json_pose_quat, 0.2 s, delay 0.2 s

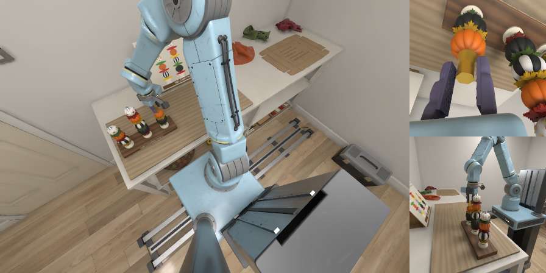R 461 100 191, 0 0 -100, -59 81 0, 27. Camera -8 147 702, 37 -27 -89, -58 -81 0
{"arm": {"position": [0.461, 0.100, 0.191], "rotation": [0.001, 0.309, -0.951, 0.000], "gripper": 0.027}}

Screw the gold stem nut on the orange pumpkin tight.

{"arm": {"position": [0.455, 0.089, 0.191], "rotation": [-0.001, 0.698, -0.716, 0.000]}}
